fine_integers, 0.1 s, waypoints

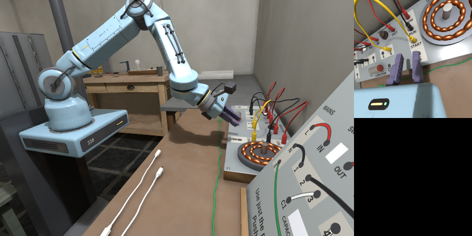R 694 26 94, 78 6 -62, -12 -96 -25, 21. Base. Camera 693 -494 304, -31 88 -35, 95 31 -7
69408,2589,9421,-26626,3278,-12788,2074,0,0,0

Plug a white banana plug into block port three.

67671,2335,10378,-26140,4890,-11330,2074,-1,63,0
